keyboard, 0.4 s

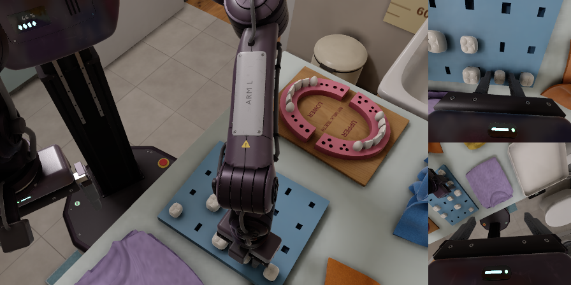R -225 499 218, 1 100 0, -87 1 -49, 110. L 56 793 271, 0 100 0, 83 0 -56, 39. Base. Camera 831, -1 82 57, 100 1 0

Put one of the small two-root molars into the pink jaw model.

L> x39
